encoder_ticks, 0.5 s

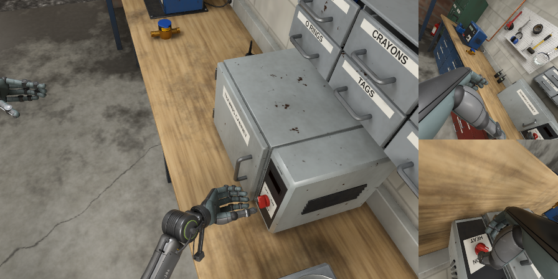R joints 21 29 82 -1 -48 -93, 773 -585 1004, 63 -78 -6, 52 47 -71, 49, tips 18 22 148, 25 89 149, 5 89 149, -15 89 145, -33 92 130. L joints 23 14 118 41 -66 75, 681 119 1203, 26 -93 -24, -94 -30 13, 114, tips 18 13 147, 25 -124 148, 5 -124 149, -15 -125 145, -33 -123 122. Torso joints 881. Camera 327 -653 1867, 57 27 -78, 46 -89 3
2290,2375,2984,2033,1501,985,49,18,22,148,25,89,149,5,89,149,-15,89,145,-33,92,130,2313,2203,3386,2509,1297,2896,114,18,13,147,25,-124,148,5,-124,149,-15,-125,145,-33,-123,122,881

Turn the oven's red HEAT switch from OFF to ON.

2318,2384,2934,2041,1517,978,38,18,28,147,25,85,149,5,84,149,-15,83,145,-33,86,130,2313,2203,3385,2509,1297,2896,114,18,13,147,25,-124,148,5,-124,149,-15,-125,145,-33,-123,122,881
